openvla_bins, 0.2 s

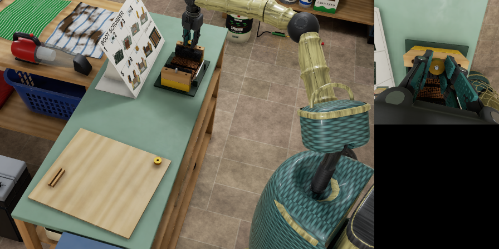R 17 -378 2075, -6 66 75, 87 40 -29, 25. Camera 1417, 5 -66 -75

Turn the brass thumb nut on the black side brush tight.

128 128 128 124 167 174 0
